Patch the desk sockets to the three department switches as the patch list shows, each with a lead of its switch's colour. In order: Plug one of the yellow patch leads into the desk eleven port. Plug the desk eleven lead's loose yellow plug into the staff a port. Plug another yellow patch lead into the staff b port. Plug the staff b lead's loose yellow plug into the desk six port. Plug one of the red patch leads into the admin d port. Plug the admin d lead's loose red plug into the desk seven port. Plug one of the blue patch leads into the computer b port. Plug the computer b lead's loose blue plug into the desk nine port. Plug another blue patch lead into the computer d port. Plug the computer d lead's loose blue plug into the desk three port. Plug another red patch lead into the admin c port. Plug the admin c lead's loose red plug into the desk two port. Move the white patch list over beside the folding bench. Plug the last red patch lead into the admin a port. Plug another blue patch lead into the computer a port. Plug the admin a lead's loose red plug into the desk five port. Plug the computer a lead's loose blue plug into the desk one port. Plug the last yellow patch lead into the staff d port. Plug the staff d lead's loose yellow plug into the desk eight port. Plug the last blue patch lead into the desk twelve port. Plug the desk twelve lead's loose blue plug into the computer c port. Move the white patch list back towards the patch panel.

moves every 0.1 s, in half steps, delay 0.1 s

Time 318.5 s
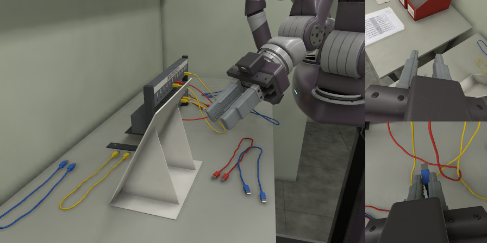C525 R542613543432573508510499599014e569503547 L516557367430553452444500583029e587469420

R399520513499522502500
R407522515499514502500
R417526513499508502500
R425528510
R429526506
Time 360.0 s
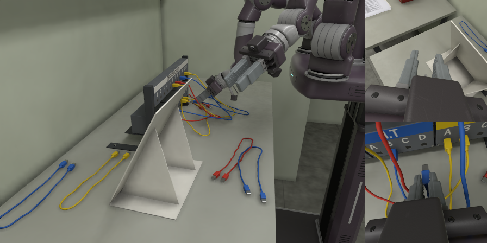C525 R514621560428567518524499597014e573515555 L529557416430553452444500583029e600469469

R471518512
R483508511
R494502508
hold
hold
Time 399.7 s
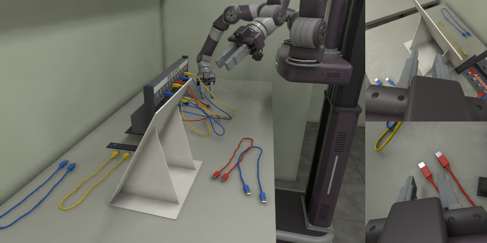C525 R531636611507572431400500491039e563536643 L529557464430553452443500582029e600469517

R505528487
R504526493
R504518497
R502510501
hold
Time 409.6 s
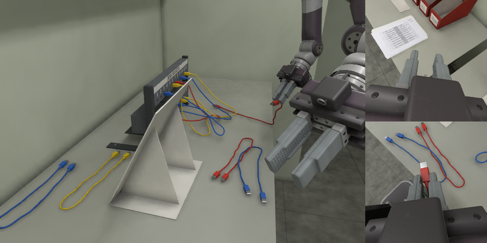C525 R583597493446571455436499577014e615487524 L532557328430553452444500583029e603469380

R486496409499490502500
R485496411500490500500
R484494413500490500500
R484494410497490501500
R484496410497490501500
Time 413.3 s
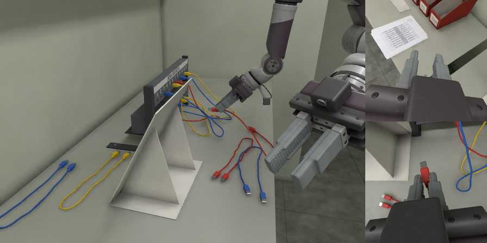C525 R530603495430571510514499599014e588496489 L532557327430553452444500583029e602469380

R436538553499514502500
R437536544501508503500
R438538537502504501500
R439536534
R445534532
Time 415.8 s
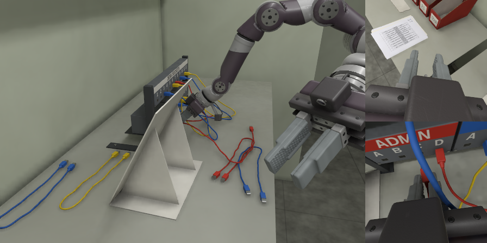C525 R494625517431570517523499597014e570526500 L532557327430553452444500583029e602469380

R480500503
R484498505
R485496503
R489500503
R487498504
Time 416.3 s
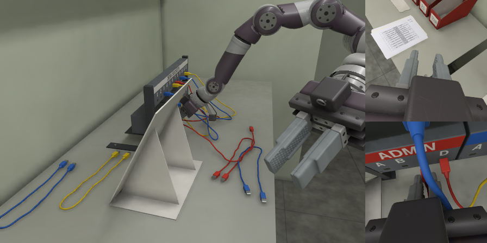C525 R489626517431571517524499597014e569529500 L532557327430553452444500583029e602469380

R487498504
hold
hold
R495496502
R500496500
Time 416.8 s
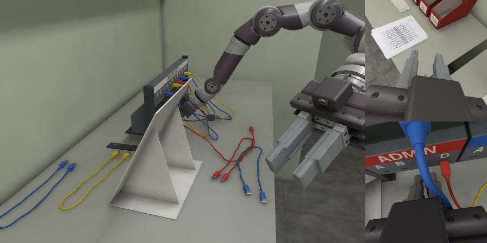C525 R488626517431571517523499597014e569530500 L532557327430553452444500583029e602469380

R510496498
R521496495
R531496492
R533494493
R522496496
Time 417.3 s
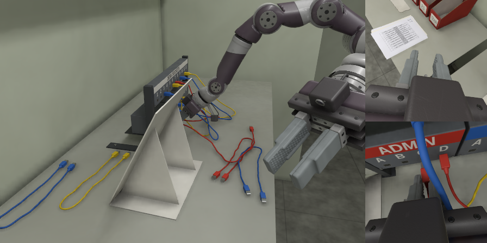C525 R492625516431570517523499597014e570527500 L531557327430553452444500583029e602468380

R513500498
hold
hold
R504498502
hold
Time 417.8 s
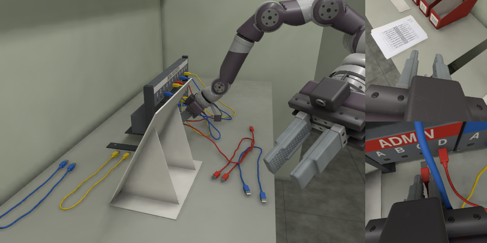C525 R494625516431570517523499597014e570526499 L531557327430553452444500583029e602469380

hold
hold
R499498502
R495498502
R489496503
R486494506
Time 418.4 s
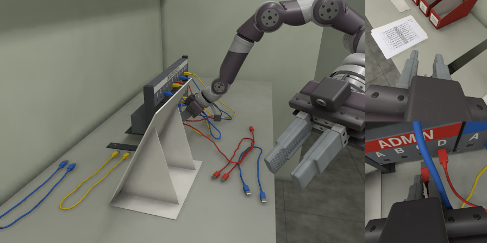C525 R494625516431570517523499597014e570526500 L531557327430553452444500583029e602469380

R483496507
R484498505
R484498505
R487498504
R486496506
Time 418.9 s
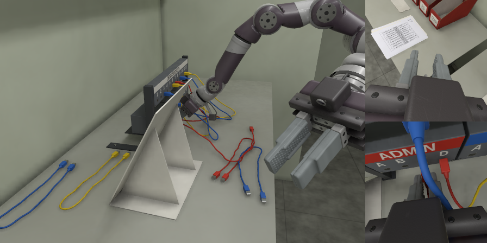C525 R489625517431571517523499597014e569528500 L531557327430553452444500583029e602469380

R486498506
R488498505
R488498505
hold
hold
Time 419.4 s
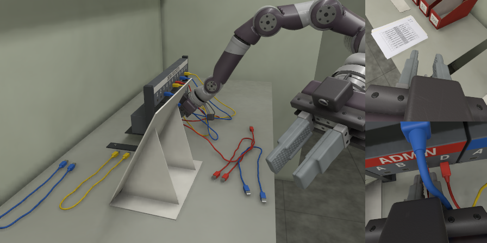C525 R488625517431571517523499597014e569530500 L532557327430553452444500583029e602469380

R487498504
R484498505
R478500507
R476500508
R478498507
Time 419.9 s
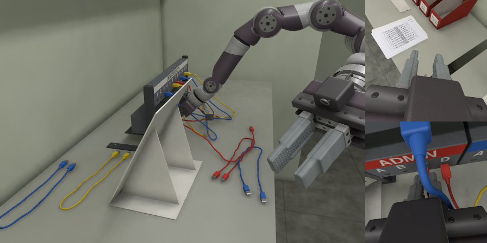C525 R487625518431571517523499597014e568531500 L532557327430553452444500583029e602469380

R479494505
hold
R481496506501500503500
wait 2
R478496507
R478494507
R477492509
R477490509
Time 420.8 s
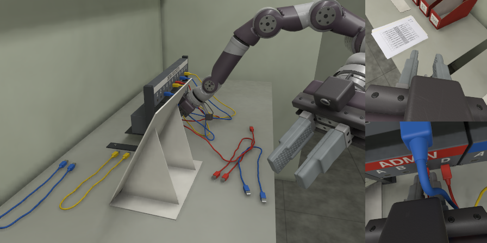C525 R486625518432571517524500597014e568531500 L532557327430553452444500583029e602469380

R476492508
R474496507
R476498508
hold
hold
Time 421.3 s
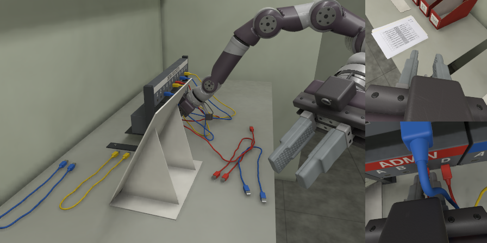C525 R486625517432571517524500597014e568531500 L533557327430553452444500583029e602469380

R476496508
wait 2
R481496506
R488496505
R495496502
R500498500501500503510
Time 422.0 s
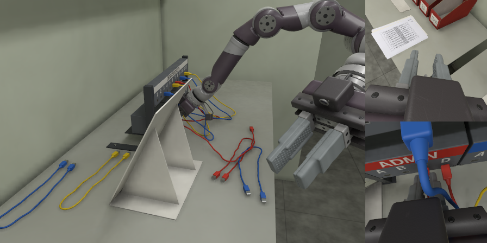C525 R486625517432571517524500597014e568530500 L532557327430553452444500583029e602469380

hold
R503498499
R504490500
R507482499
R512468499
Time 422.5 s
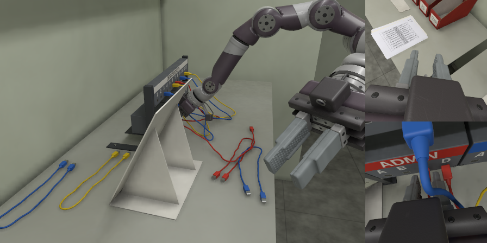C525 R486625517431570517524500597024e568530500 L531557327430553452444500583029e602469380

R518454496500500496503
R538440493497500489503
R554430487495500484500
R558430488496500482500
R554438487495500484500
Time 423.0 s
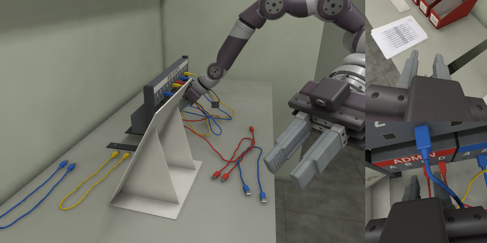C525 R492614516434573516524500597027e573514499 L531557327430553452444500583029e602469380

R540456492496500487500
R526472498
R513488500498500495500
hold
hold
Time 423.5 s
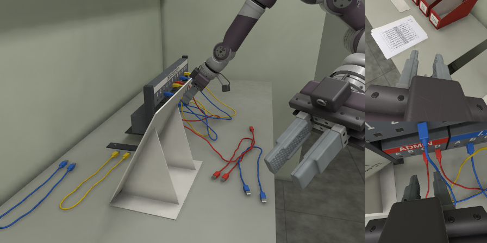C525 R502602514443581514524500597027e579501498 L531557327430553452444500583029e602469380

R504498500
R504498500
R512502502501504503500
R524508506501512503500
R544518511502524501500
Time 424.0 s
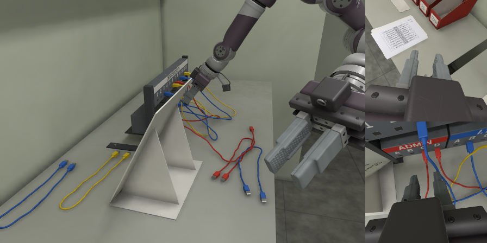C525 R503602514443581514524500597027e579501498 L532557327430553452444500583029e602469380

R564526515504536502500
R580532519505546503500
R589536519505550503500
R594538519505552503500
R594538519505552503500
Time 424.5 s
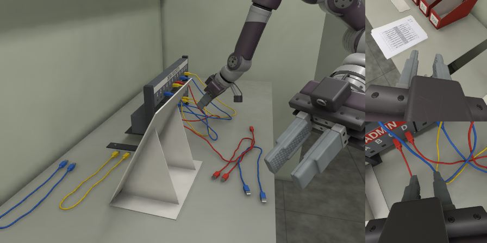C525 R520610517450579535556499583027e578501494 L532557327430553452444500583029e602469380

R595538518505552503500
R595538518505552503500
R596538519505552503500
R595538516505552503500
R598538515505552503500
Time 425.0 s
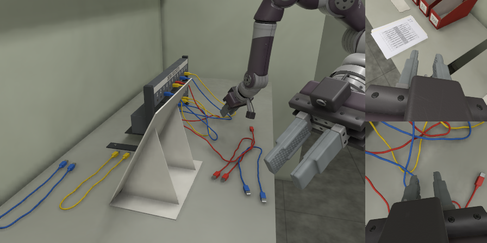C525 R545620522470576558588498548027e575509488 L531557327430553452444500583029e602469380

R595538513505552503500
R588534512505548503500
R578530511505542503500
R555522506504530502500
R534514504502518501500
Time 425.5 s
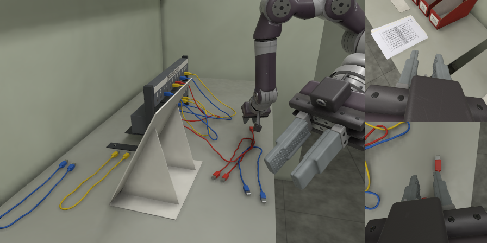C525 R568630526497572569600500504027e572519486 L531557327430553452444500583029e602469380

R519506503500508500500
hold
hold
hold
R501502507
R502510514
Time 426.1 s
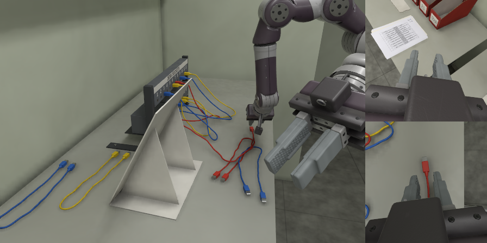C525 R573632526503572570600500496027e571522486 L531557327430553452444500583029e602469380

R501520528
R501528537
R502532535
R500532525
R502528514
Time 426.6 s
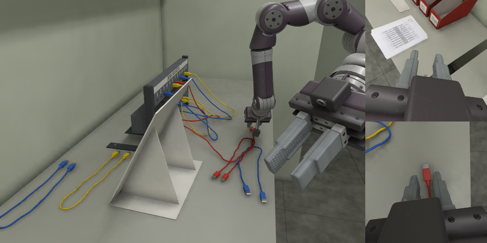C525 R573638534503572570600500496027e570528494 L531557327430553452444500583029e602469380

R503524506
R503518504
R501510503
R502504501
hold
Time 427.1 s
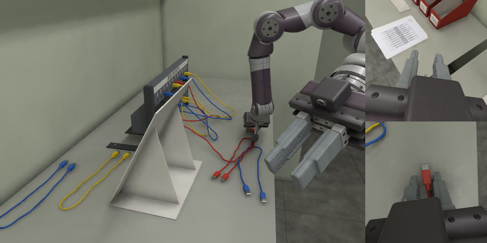C525 R572644536503572570600500496026e570533496 L532557327430553452444500583029e602469380

hold
R503502504
R503500504498500499474
hold
hold
hold
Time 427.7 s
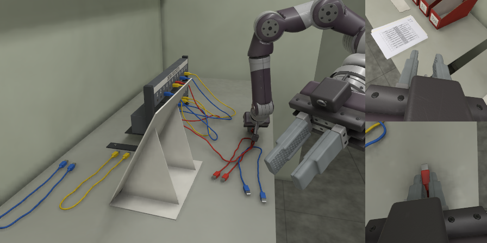C525 R572644536503572570600500496014e570533496 L531557327430553452444500583029e602469380

R504498502
R504490502
R504480502
R502462501
R502446501
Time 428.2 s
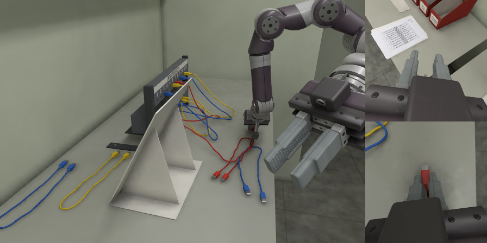C525 R573641536503572569600500496014e570531496 L531557327430553452444500583029e602469380

R502440501
R502442501
R502456501
R502472501
R502486501
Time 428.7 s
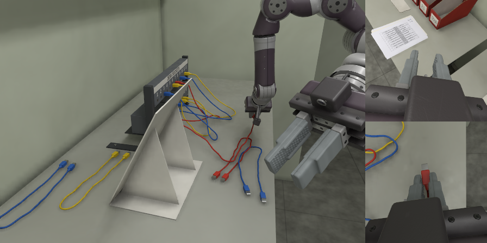C525 R573627536503572569600500496014e573517496 L532557327430553452444500583029e602469380

hold
hold
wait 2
B504498500
B514492500
B528485500
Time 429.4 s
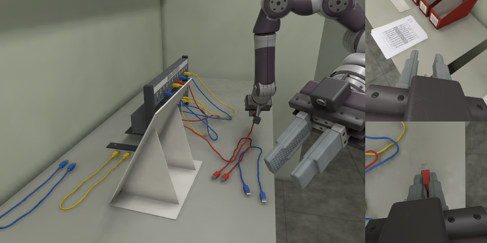C525 R572626536503572570600500496014e573516496 L531557327430553452444500583029e602469380

B540479500
B545476500
B542477500
B532482500
B518490500
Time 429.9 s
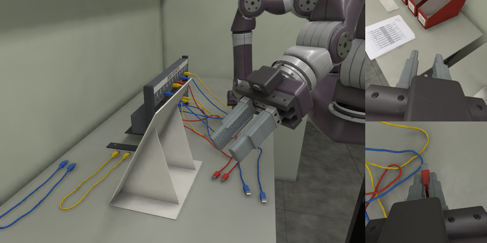C525 R555627553503572569600499496014e557516512 L514557344430553452444500583029e586469396

hold
hold
hold
hold
hold
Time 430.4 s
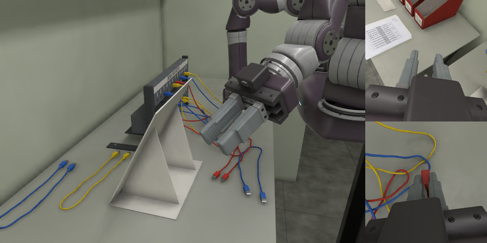C525 R553625555502572570600500496014e553516515 L512557346430553452444499583029e582468399

hold
hold
hold
R498488495500496500500
R489478490500490500500
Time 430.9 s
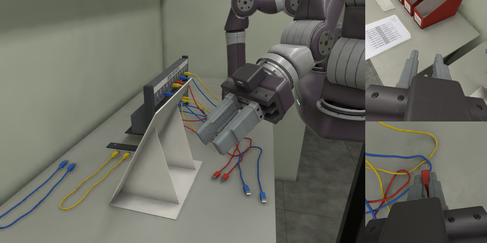C525 R552626555503572569600500496014e553516515 L511557347430553452444500583029e582469399

R479460480500482500500
R468444470500472500500
R458432460500464500500
R449428451500458500500
R443434445500454500500
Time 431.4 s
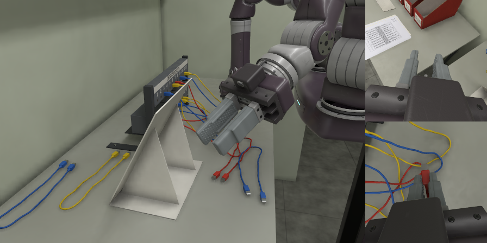C525 R545614548488572569599500517014e558504508 L511557347430553452444500583029e582469399

R438440441500452500500
R436444437499450502500
R435448434499450502500
R434450432499448502500
R432452431499448502500
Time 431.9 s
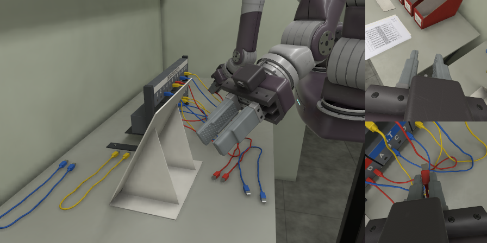C525 R528598532459572557581500558014e568490500 L511557346430553452444500583029e582469399

R432456431499448502500
R433462429500450500500
R432476431500450500500
R431494437499454502500
R435514460499464502500
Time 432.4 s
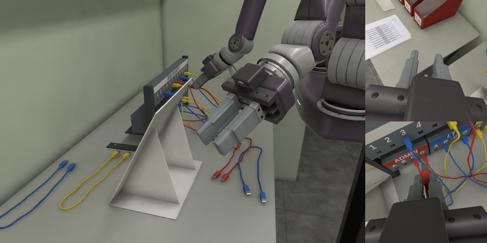C525 R510588512438571532546500589014e574483498 L511557346430553452444500583029e582469399

R441530483497474501500
R453536500497482501500
R462532507499490502500
R476522508499494502500
R487514504
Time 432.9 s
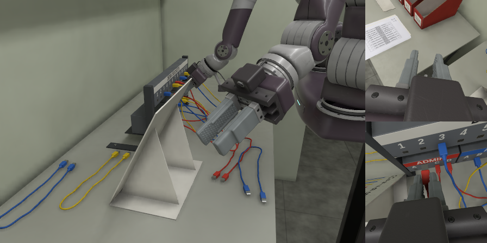C525 R495595507432571517525500597014e566492500 L511557346430553452444500583029e582469399

R495506504500498500500
hold
hold
R502498501
hold
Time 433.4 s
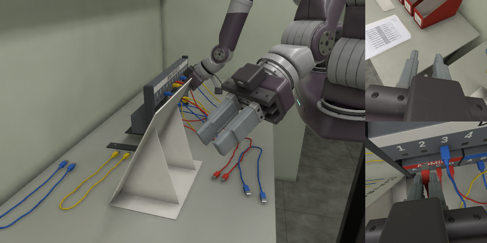C525 R493597508431571516523500597014e564494501 L511557346430553452444500583029e582469399

hold
R499500502
R495500504
R490498506
R486498509498500499500
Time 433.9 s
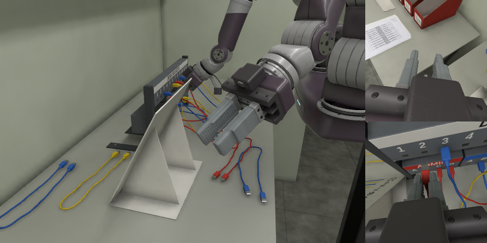C525 R492597508431571516523500597014e564494501 L511557346430553452444500583029e582469399

R484498510
R483498507
R484498505
R486498506
R488500505
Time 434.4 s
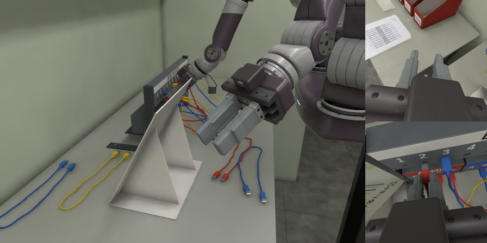C525 R487597509432571516523501597014e562496502 L511557346430553452444500583029e582469399

R491500504
R492500503
hold
hold
R497500501
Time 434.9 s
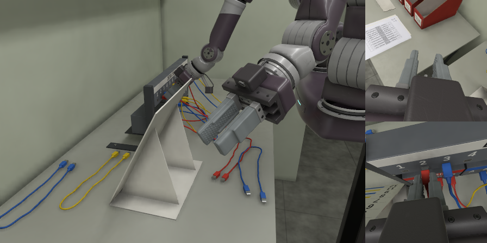C525 R485597510432571516523501597014e561497503 L511557346430553452444500583029e582469399

hold
hold
R492500503
R487500504
R482500504
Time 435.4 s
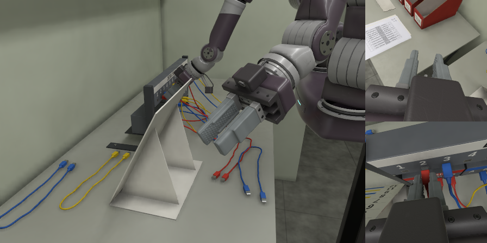C525 R485597510432571516523501597014e561497503 L511557346430553452444500583029e582469399

R479502505
R482500504
R483496502
R483498502
R482500504
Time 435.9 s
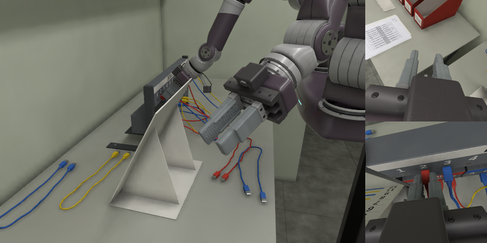C525 R484597511433572516523501597014e560497503 L512557346430553452444500583029e582469399

hold
R482500504501500503500
hold
hold
R480498503
